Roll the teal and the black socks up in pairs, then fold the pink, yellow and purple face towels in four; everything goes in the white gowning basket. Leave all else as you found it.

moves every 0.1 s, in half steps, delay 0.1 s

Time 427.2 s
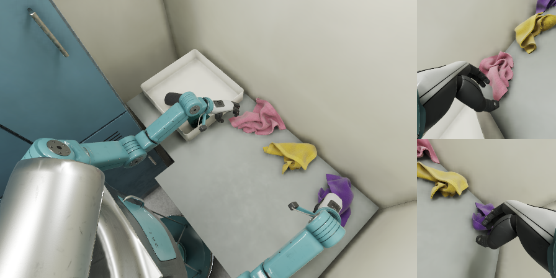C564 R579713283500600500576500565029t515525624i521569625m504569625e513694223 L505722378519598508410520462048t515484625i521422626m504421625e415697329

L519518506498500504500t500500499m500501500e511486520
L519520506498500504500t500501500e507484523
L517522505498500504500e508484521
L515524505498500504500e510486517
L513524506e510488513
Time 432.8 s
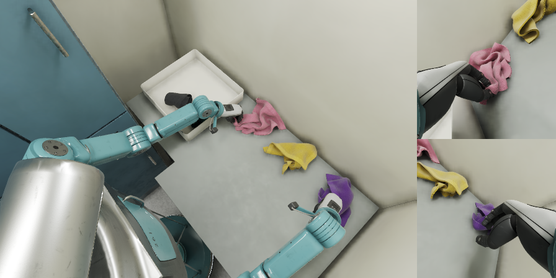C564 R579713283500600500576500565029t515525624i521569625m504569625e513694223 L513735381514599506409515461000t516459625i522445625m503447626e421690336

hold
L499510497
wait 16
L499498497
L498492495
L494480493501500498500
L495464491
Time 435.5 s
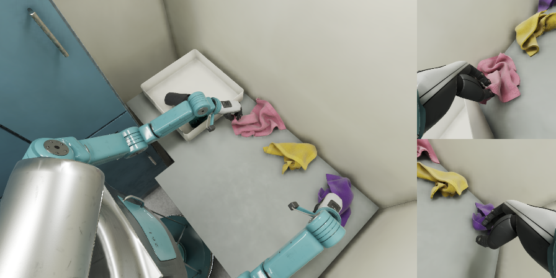C564 R579713283500600500576500565029t515525624i521569625m504569625e513694223 L512722378517598507410519461000t516459625i523445625m503448626e417692336

L495446482504498491500
L495448481505498489500
L496446479505498489500
L497448477505498489500
L497448477505496489500
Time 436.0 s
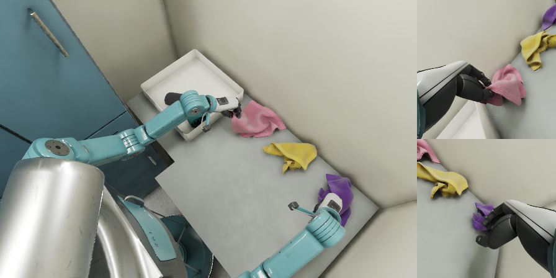C564 R579713283500600500576500565029t515525624i521569625m504569625e513694223 L510707373526596511413528460000t516459625i523445625m503448626e414694335

L497448477505496489500
L497448477507498490500
L499448478507498490500
L499448478505498489500
L497446477505496489500
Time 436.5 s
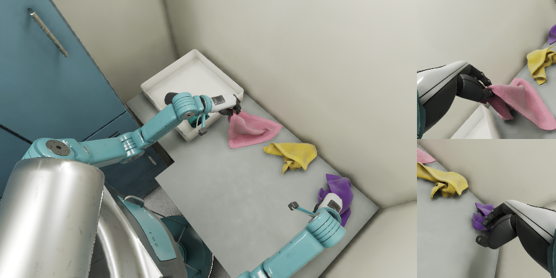C564 R579713283500600500576500565029t515525624i521569625m504569625e513694223 L510693367535592517417539459000t516458625i523445625m503448626e413695333

L497446477505496489500e503498503
L498448479505496489500e497492516
L497448481507496490500e502490514
L498448479506496492500
L499446478504498491500
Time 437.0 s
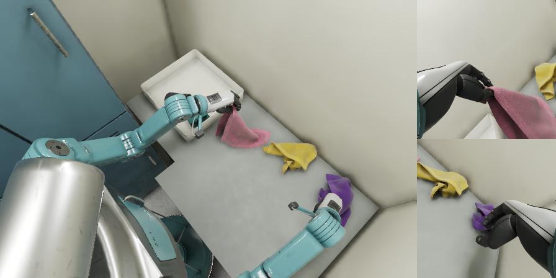C564 R579713283500600500576500565029t515525624i521569625m504569625e513694223 L509679362543587523423549458000t516458625i523445625m503448626e414694334

L498446479505498489500e511490509
L497446481507496490500e506484520
L497448481507496490500e512484516
L498448479506496492500e521488507
L498448479506496492500e525488502
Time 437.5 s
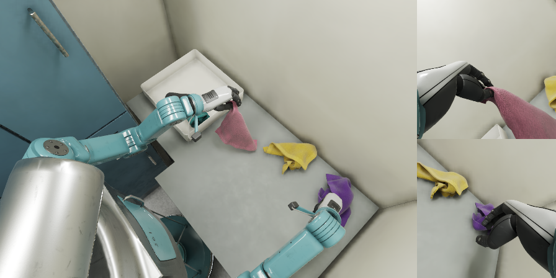C564 R579713283500600500576500565029t515525624i521569625m504569625e513694223 L509664357550582529430558459000t516458624i523445625m503448626e418692336

L498446479505496489500e520482513
L498446479505496489500e516476522
L497448481506496492500e521476518
L498452484506496492500e523480508
L500458485505498493500e519478513
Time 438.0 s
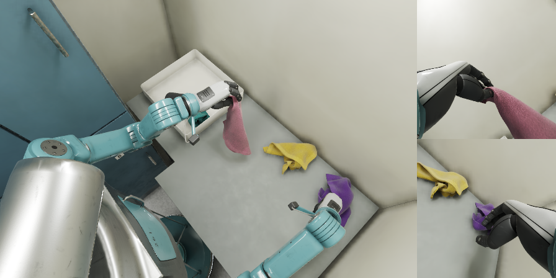C564 R579713283500600500576500565029t515525624i521569625m504569625e513694223 L509650351556575535437566460000t516458624i523445625m503448626e423687340

L500468489502498495500e511478520
L499478493502498496500e503482519
Lm502511494e500492509
hold
hold
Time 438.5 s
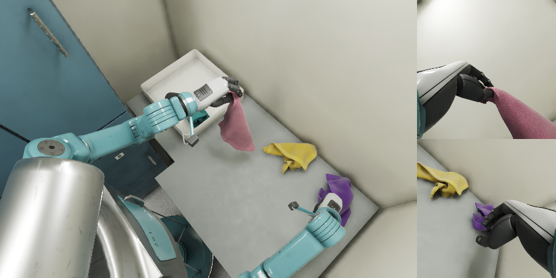C564 R579713283500600500576500565029t515525624i521569625m504569625e513694223 L509642349558572538440570460000t516458624i523445625m504448626e426682343

hold
hold
hold
hold
hold
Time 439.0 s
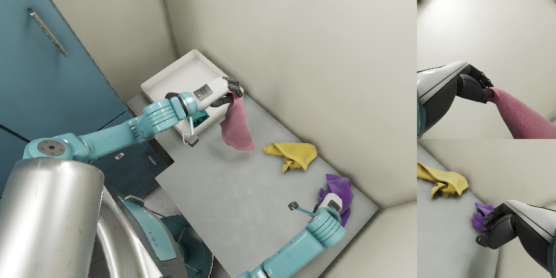C564 R579713283500600500576500565029t515525624i521569625m504569625e513694223 L509642349558572538440570460000t517458624i524444625m505448626e426682343

hold
hold
hold
hold
hold
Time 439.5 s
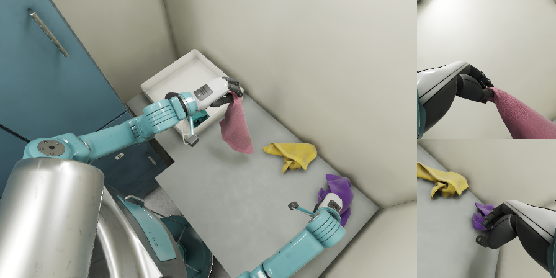C564 R579713283500600500576500565029t515525624i521569625m504569625e513694223 L509642349558572538440570460000t517458624i524444625m505448626e426682343

hold
hold
hold
hold
hold
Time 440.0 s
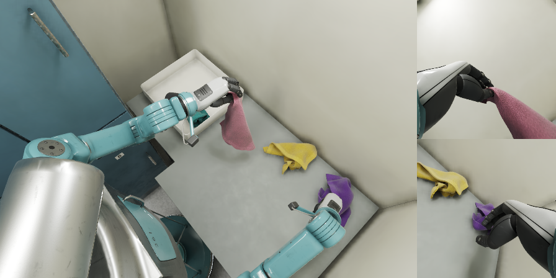C564 R579713283500600500576500565029t515525624i521569625m504569625e513694223 L509642349558572538440570460000t517458624i524444625m505448626e426682343

hold
hold
hold
hold
hold
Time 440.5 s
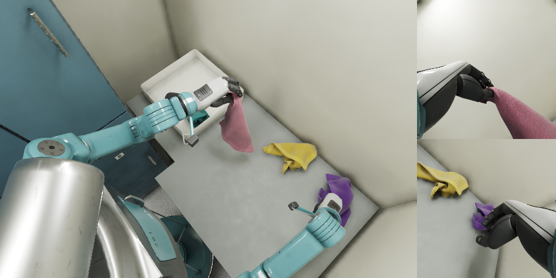C564 R579713283500600500576500565029t515525624i521569625m504569625e513694223 L509642349558572538440570460000t517458624i524444625m505448626e426682343

hold
hold
hold
hold
hold
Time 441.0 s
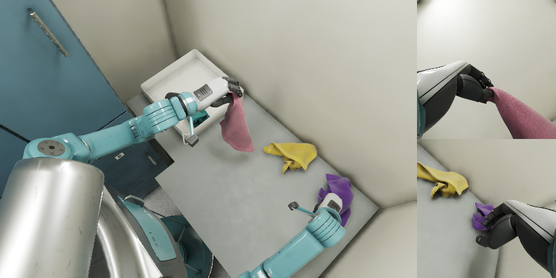C564 R579713283500600500576500565029t515525624i521569625m504569625e513694223 L509642349558572538440570460000t517458624i524444625m505448626e426682343

hold
hold
hold
L500498500e505508489
Le515522465
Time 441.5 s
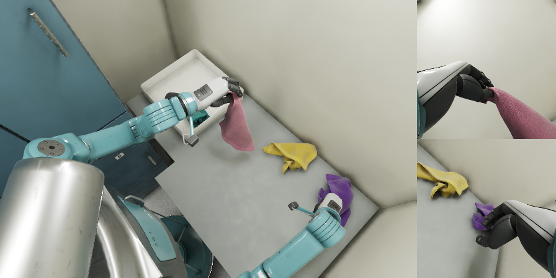C564 R579713283500600500576500565029t515525624i521569625m504569625e513694223 L509642349558572538440570460000t517458624i524444625m505448626e426682343

Le524530445
L500500500501500498500e527530438
Le528526436
Le523518449
hold
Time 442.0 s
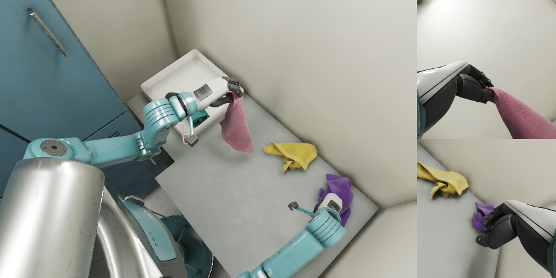C564 R579713283500600500576500565029t515525624i521569625m504569625e513694223 L509642349559571538440570460000t517458624i524444625m505448626e432688330

hold
hold
hold
hold
hold
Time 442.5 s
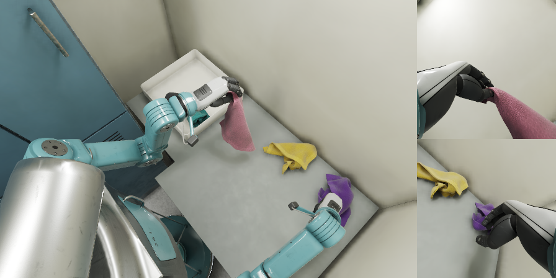C564 R579713283500600500576500565029t515525624i521569625m504569625e513694223 L509642349559571538441570461000t517458624i524444625m505448626e433689327

hold
hold
hold
R497500501501500503500t500497500i500502500m500503500 L501500498500502500500
R494500504505498504500t500492500i500508500m500508500e507498490 L501500498500506500500e491496516
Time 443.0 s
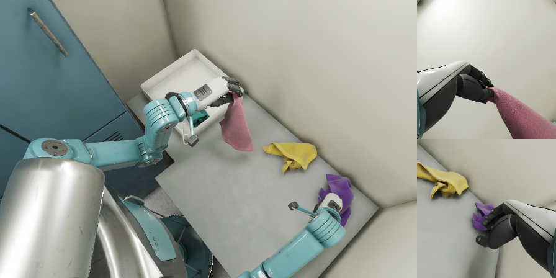C564 R579713283500600500576500565029t515525624i521569625m504569625e513694223 L509642349559571538441570461000t517458624i524444625m505448626e433689327

R489498506508498508500t500487500i500513500m500513500e509498484 L499500497500512500500e483494528
R485498504510498511500m500510500e506498487 L500498496500516500500e479494532
R482498507513496515500e501500494 L501498494500520500500e474490539
R481498509514496517500e505500489 L501498492500522500500e469488545
R478498510514496517500e507498484 L501500492500522500500e466486546
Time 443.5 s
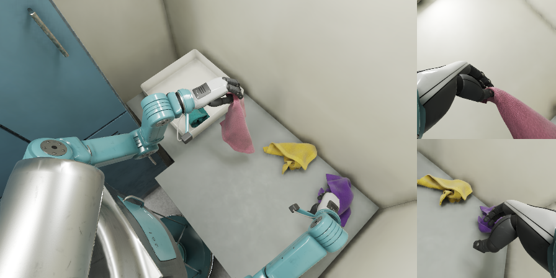C564 R575713285490599509574501567054t515512624i521582625m504582625e514694220 L509642347563571530436570469000t517458624i524444625m505448626e429688334

R478498510514496517500e503500488 L501500492500522500500e471490535
R479498508515496515500 L501500494498522499500
R479498508514498517500 L502500495498522499500
R480498511514496517500 L502498495500522500500
R480498511514496517500 L501498494500522500500
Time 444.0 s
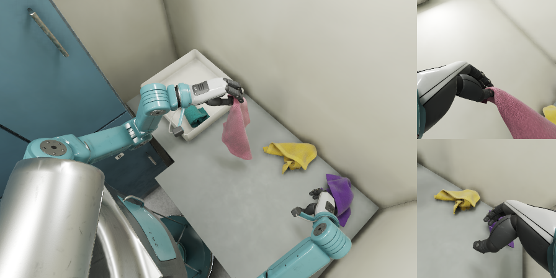C564 R569712288475594521572503570055t515512624i521582625m504582625e514694218 L510642345568572517431570482000t517458624i524444625m505448626e422685342

R478498510515496515500e497504492 L501498494500522500500
R479500508515496515500e503502484 L503500493500522500500
R479500508514496517500e500502489 L503500493501522498500
R478500510514496517500 L502500495499522497500
R478498510514496517500 L502500495498522499500
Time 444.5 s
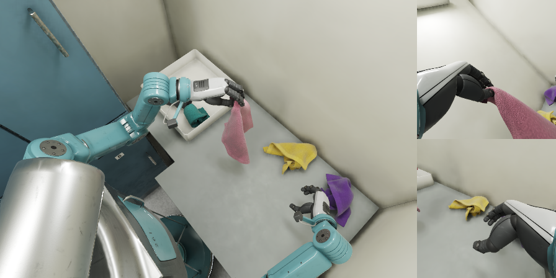C564 R562711291460586532568504573055t515512624i521582625m504582625e513695217 L510642342570571503429570497000t517458624i524444626m505448626e419684346

R480498511514496517500 L503498493500522500500
R480500511515496515500e496504494 L503498493500522500500
R478502510513498515500e498502484 L502498495500522500500
R479500508512498516500e496504489 L502500495500522500500
R478498510514496517500e494504499 L503500493500522500500
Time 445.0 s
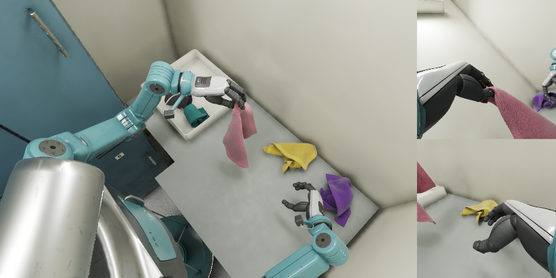C564 R556711294447574541565504576055t515512624i521582625m504582625e511696216 L511641340569571489430570511000t518458624i523444626m505448626e417681349

R478500510514496517500e495504496 L503500493500522500500
R480500511515496515500e498502490 L502498495500522500500
R478500510515496515500e494504493 L503498493500522500500
R478500510514496517500e491506500 L503500493500522500500
R478500510514496517500e492504499 L503500493500522500500
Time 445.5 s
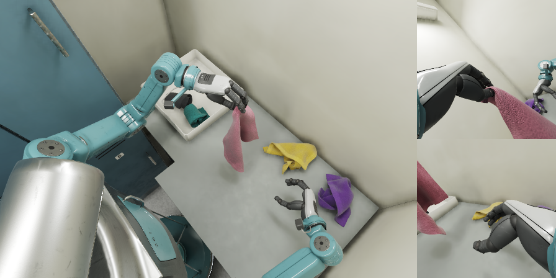C564 R550710297435559548562503579055t515512624i521582625m504582625e510697214 L512641338566571475434570525000t518458624i523444626m505448626e418678351

R478500510514496517500e496502494 L503500493500522500500
R478500510514496517500e493504497 L503498493500522500500
R477502512514496517500e489506504 L503500493500522500500
R477500512515496515500e491504500 L505500493500522500500
R477500512515496515500e495502496 L505498493500522500500
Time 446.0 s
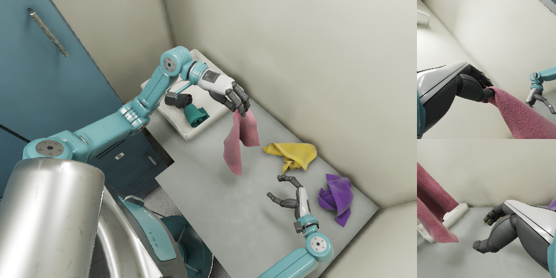C564 R544709301426541552558502581055t515512624i521582625m504582625e508698214 L512641335560571462440571538000t518458624i523444626m505448626e422675352

R481500509513498515500e498502495 L503498493500520500500
R483502508511498514500e496502498 L503500493500518500500
R489500506509498510500e498502499 L502500496500512500500
R491502505506498507500e502500496 L501500498500508500500
R495500502
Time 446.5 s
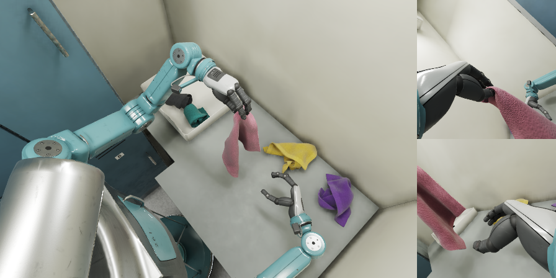C564 R539709303420527554556500583055t515512624i521582625m504582625e507699214 L513641334553571453447571547000t518458624i523444626m505449626e427672351

hold
hold
hold
hold
hold
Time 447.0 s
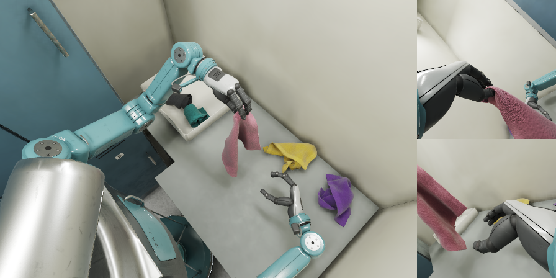C564 R539709303420526554556500583055t515512624i521582625m504582625e507699213 L513641333553571453447571547000t518458624i523444626m505449626e428671351

hold
hold
hold
hold
hold
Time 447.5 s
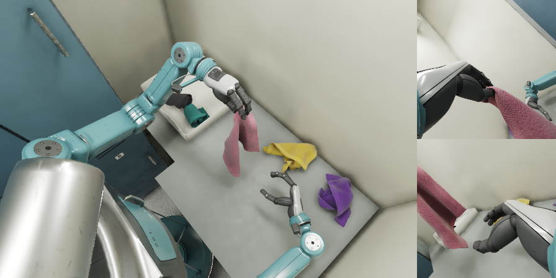C564 R539709303420526554556500583055t515512624i521582625m504582625e507699213 L513641333553571453447571547000t518458624i523444626m505449626e427671351

hold
hold
hold
hold
hold
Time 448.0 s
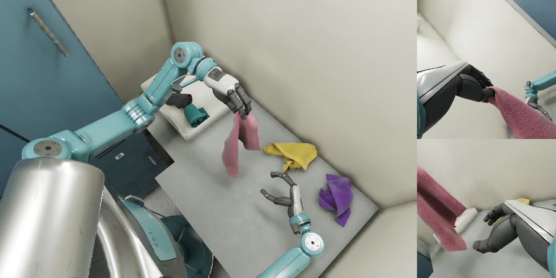C564 R539709303420526554556500583055t515512624i521582625m504582625e507699213 L513641333553571453447571547000t518458624i523444626m505449626e427671351

hold
hold
hold
hold
hold
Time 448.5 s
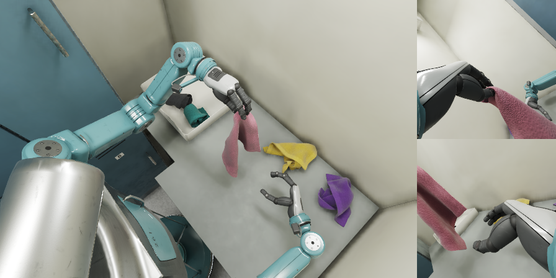C564 R539709303420526554556500583055t515512624i521582625m504582625e507699213 L513641333553571453447571547000t518458624i523444626m505449626e427671351

hold
hold
hold
hold
hold
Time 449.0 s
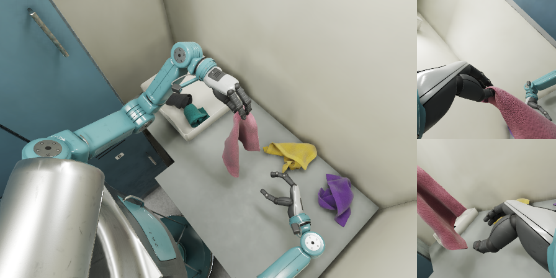C564 R539709303420526554556500583055t515512624i521582625m504582625e507699213 L513641333553571453447571547000t518458624i523444626m505449626e427671351

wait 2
R504494506t500503500i500498500m500498500
R507486514500498500500t500506500i500495500m500495500
R512478523499494502500
R518470530501494503500t500500501i500499500m500499500
R520464535501492503500t500507500i500496500m500498500
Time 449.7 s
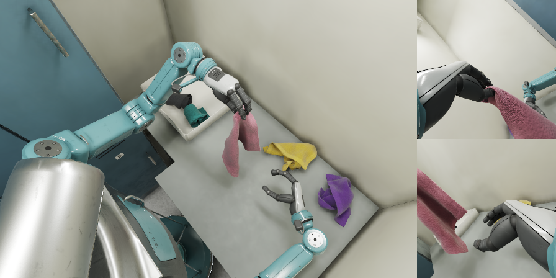C564 R540706306419526553555500584047t515516624i521578625m504578625e510697216 L513641333553571453447571547000t518458624i523444626m505449626e427671351

R518462539501492503500t500501500i500498500
R514464539501492503500t500506499i500496500m500497500e535464535
R511468535501490503500t500499500i501500500m500499500e535462529
R509472530502492501500e531464529
R504476530502492501500i500501500e520468533
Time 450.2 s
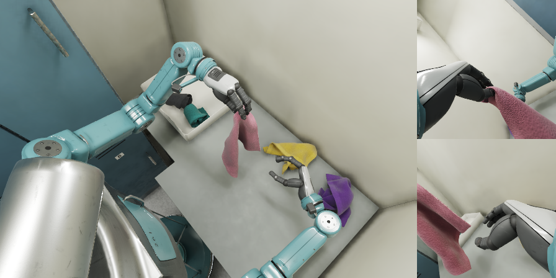C564 R544697315414523546548501588040t515520624i521574625m504575625e519688226 L513641333553571453447571547000t518458624i523444626m505449626e427671351

R501478529501492503500 L500500500500502500500
R500482526501492503500 L500500500
R496486524501492503500
R492488523501490503500
R489490519502490501500
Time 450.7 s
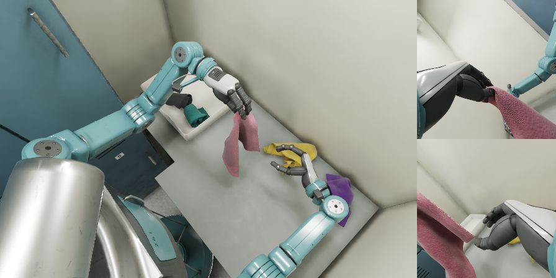C564 R544691322411520540541500591042t515518624i521575625m504575625e524680234 L513641333552571453448571548000t518458624i523444626m505449626e428671351

R488494517502492501500
R483500514499494502500
R475502511499494502500
R468504512501494503500
R464508513501496503500
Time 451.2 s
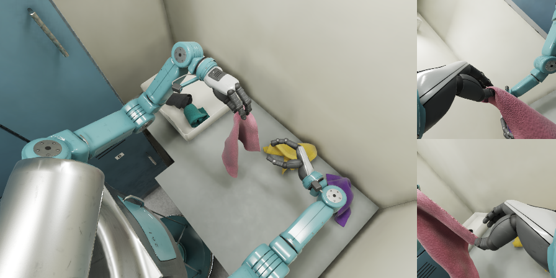C564 R540690326408519533534500594042t515518624i521575625m504575625e524676240 L513641333552571453448571548000t518458624i523444626m505449626e428671351

R462508512
R463508510500498500500
R467506510
R473504508
R480504506
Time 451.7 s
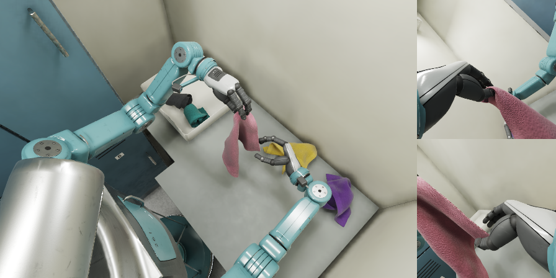C564 R530692329407518531531500595042t515518624i521575625m504575625e519681240 L513641333552571453448571548000t518458624i523444626m505449626e428671351

R487502505
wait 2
R500500500
hold
Rt500503500i500498500m500498500
Rt500505500i500495500m500495500
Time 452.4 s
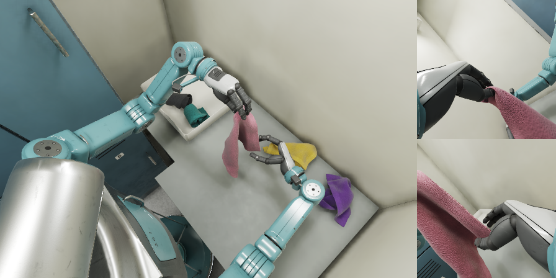C564 R527692330407518531531500595042t515519624i521575625m504575625e517683240 L513641333552571453448571548000t518458624i523444626m505449626e428671351

Rt500505500
Rt500505500i500495500m500495500
Rt500504500i500495500m500495500
Rt500504500i500495500m500495500
Rt500504500i500495500m500495500
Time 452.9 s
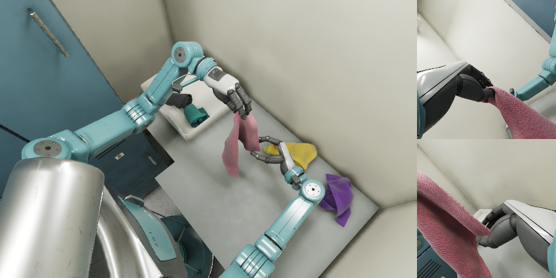C564 R527692330407518531531500595027t515526624i521568625m504568625e517683240 L513641333552571453448571548000t518458624i523444626m505449626e428671351

Rt500505500i500495500m500495500
Rt500505500i500495500m500495500
Rt500505500i500495500m500495500
Rt500505500i500495500m500495500
Rt500505500i500495500m500495500
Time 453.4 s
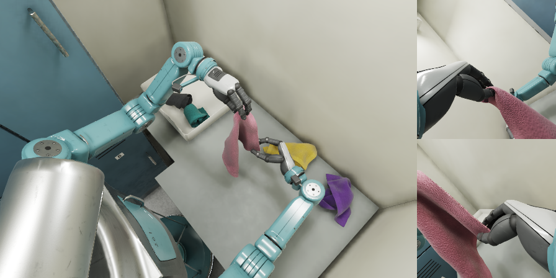C564 R527692330407518531531500595012t515532625i521560625m504560625e517683240 L513641333552571453448571548000t518458624i523444626m505449626e428671351

Rt500505500i500495500m500495500
Rt500505500i500495500m500495500
Rt500505500i500494500m500495500
Rt500506500i500494500m500495500
Rt500508499i500493498m500494499
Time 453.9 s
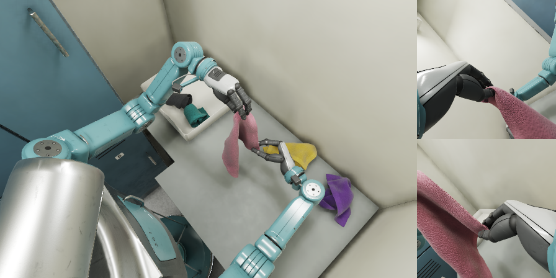C564 R527692330407518531531500595001t515537625i521554627m504553626e517683240 L513641333552571453448571548000t518458624i523444626m505449626e428671351

Rt500505498i500494498m500496499
Rt501517494i499489496m501495497
Rt502528489i498483493m501492495
Rt503536484i497479490m501489494
hold
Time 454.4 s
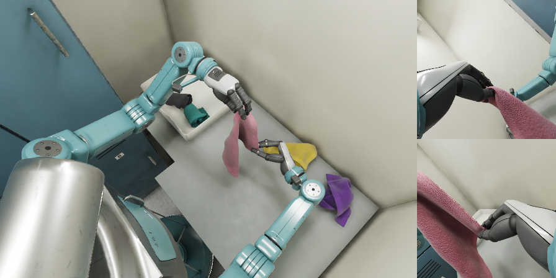C564 R527692330407518531531500595000t515537626i519551626m504551625e517683240 L513641333552571453448571548000t518458624i523444626m505449626e428671351

hold
hold
hold
Rm500491495
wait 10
R501498498499502497500 L499500502
R504496495498504495500 L500502504
R508492491496506489500 L499504508502500501500
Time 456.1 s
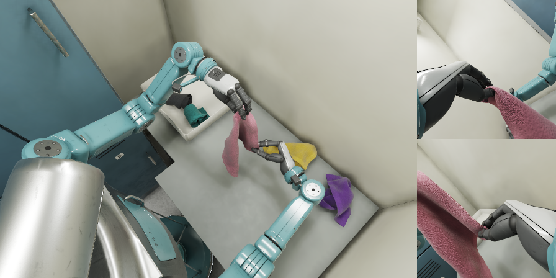C564 R527692330407518531532500595000t515538625i522551626m505549625e517683239 L513641334552571453448571548000t518458624i523444626m505449626e428671351

R514488489496508485500 L500506511
R516484488495510482500e514506467 L499508513501500503500
R516482488493510482500e522502459 L501510513501500503500
R515484487494510480500e521502463 L500510515503498503500
R515484487494510480500 L500510515
